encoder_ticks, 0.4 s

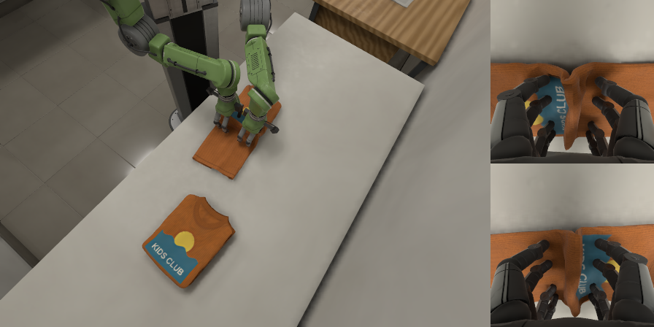R joints -34 -19 21 95 143 114 59, 340 -23 824, 5 4 -100, -46 89 1, 69, tips 18 -42 147, 18 42 147, -18 42 147, -18 -42 146. L joints -25 -5 34 63 144 116 -77, 432 24 823, -6 -2 -100, 46 -89 -1, 68, tips 18 42 147, 18 -42 147, -18 -42 147, -18 42 147. Torso joints 813. Base. Camera 776 -266 1622, -28 24 -93, 49 87 8
1664,1832,2290,3124,3672,3343,2718,69,18,-42,147,18,42,147,-18,42,147,-18,-42,146,1768,1991,2430,2765,3687,3366,1177,68,18,42,147,18,-42,147,-18,-42,147,-18,42,147,813,0,0,2048

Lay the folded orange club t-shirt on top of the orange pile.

1665,1838,2281,3115,3680,3327,2725,69,18,-43,147,18,42,147,-18,42,147,-18,-42,147,1768,2001,2415,2756,3699,3345,1188,68,18,42,147,18,-42,147,-18,-42,147,-18,42,147,813,0,0,2048
